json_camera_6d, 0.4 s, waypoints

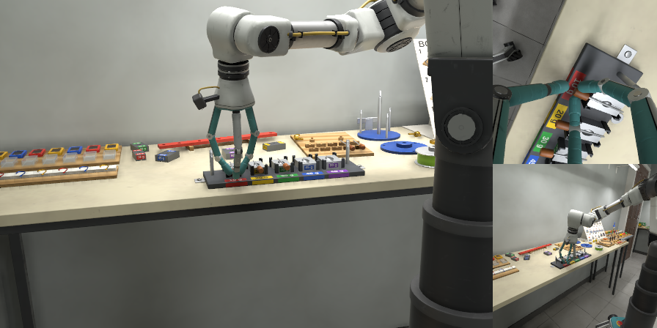R -23 13 1097, 1 90 45, -14 -44 89, 13, tips 0 -15 200, 10 6 201, -10 6 202. Base. Camera 342, -3 -96 -27
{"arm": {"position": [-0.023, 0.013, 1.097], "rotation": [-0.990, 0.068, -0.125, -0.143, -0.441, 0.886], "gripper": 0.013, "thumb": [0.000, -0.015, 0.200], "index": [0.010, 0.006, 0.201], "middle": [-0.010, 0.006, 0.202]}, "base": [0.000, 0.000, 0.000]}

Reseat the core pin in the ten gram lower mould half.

{"arm": {"position": [-0.023, 0.011, 1.096], "rotation": [-0.989, 0.070, -0.133, -0.150, -0.439, 0.886], "gripper": 0.000, "thumb": [0.000, -0.015, 0.200], "index": [0.003, 0.005, 0.199], "middle": [-0.002, 0.004, 0.199]}, "base": [0.000, 0.000, 0.000]}
